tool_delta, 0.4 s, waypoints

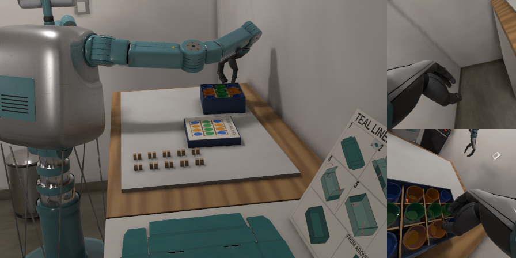R 125 509 1955, 3 100 -2, -74 4 68, 28, tips 15 25 124, 21 69 125, 5 68 125. L -497 503 2357, 1 100 -1, -71 0 -70, 30, tips 15 -24 125, 21 -70 126, 4 -69 125. Base. Camera 613, -1 34 94, 100 3 0

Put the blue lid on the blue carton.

R499538487498509548541t500479500i500520500m500521500 L626459496500511490540t500520500i500480500m500479500 B500500500
